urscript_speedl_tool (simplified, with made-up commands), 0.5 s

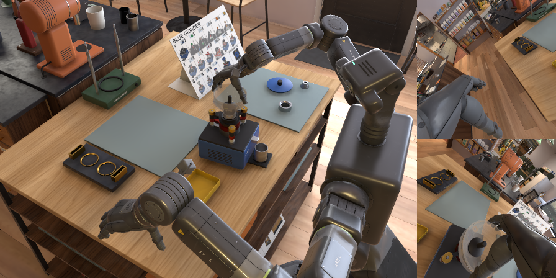R 52 863 1163, 0 100 0, -79 0 62, 96, tips 15 -21 119, 21 108 122, 4 109 124, -12 105 122, -28 104 102. L -169 734 496, 0 100 0, 90 0 -44, 96, tips 15 12 123, 21 -106 124, 4 -106 125, -13 -107 122, -28 -104 102. Base. Camera 1142, -2 68 73, 100 2 0

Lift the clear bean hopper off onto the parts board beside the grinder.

right: speedl(in_tool([0.014, 0.108, -0.039, 0.00, 0.00, 0.02]), a=5)
right: rq_move(0)
right: set_thumb([0.000, -0.002, -0.002])
right: set_index([0.000, 0.000, 0.000])
right: set_middle([0.001, -0.002, 0.000])
right: set_ring([0.002, -0.003, 0.001])
right: set_little([0.000, 0.000, 0.000])
left: speedl(in_tool([0.000, 0.001, 0.000, 0.00, 0.00, 0.00]), a=5)
left: rq_move(0)
left: set_thumb([0.000, 0.000, 0.000])
left: set_index([0.000, 0.000, 0.000])
left: set_middle([0.000, 0.000, 0.000])
left: set_ring([0.000, 0.000, 0.000])
left: set_little([0.000, 0.000, 0.000])
set_base([0.000, 0.000, 0.000])
